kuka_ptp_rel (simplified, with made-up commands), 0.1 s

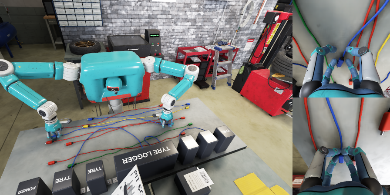R joints 93 98 -120 135 77 -59 101, 290 -410 834, 0 -7 -100, 70 -71 5, 13, tips 0 -11 120, 9 0 119, 0 15 122, -16 0 122. L joints 74 68 -82 117 82 -77 106, 407 282 839, 1 6 -100, -76 -64 -5, 36, tips 0 25 123, 25 0 123, 0 -25 123, -25 0 123. Torso joints 400. Base. Camera 1008 -126 1591, -74 30 -60, 34 94 6

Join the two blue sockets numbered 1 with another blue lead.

R: GRIP(0.0)
L: PTP_REL {A1 -0.13, A2 -0.05, A3 -0.06, A4 0.01, A5 -0.17, A6 0.10, A7 0.07}
L: GRIP(36.6)
